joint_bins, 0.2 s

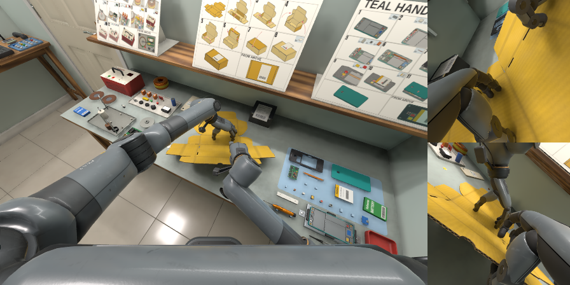R joints -7 19 -44 118 -27 -69 52, 459 -85 879, 18 -3 -98, 98 -3 18, 27, tips 17 16 107, 27 77 109, 6 44 75, -13 40 67. L joints 57 10 -54 45 85 -57 -61, 618 -48 818, 0 0 -100, -4 100 0, 76, tips 16 -2 123, 28 -95 125, 6 -92 123, -17 -94 121. Torso joints 725. Base. Head 0 54. Camera 117 1 1470, 59 0 -81, 0 -100 0

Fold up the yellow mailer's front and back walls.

109 133 122 106 83 171 165 72 128 128 128 128 128 128 128 128 128 128 128 128 129 126 129 123 129 128 125 203 128 128 128 128 128 128 128 128 128 128 128 128 128 128 128 128 128 128
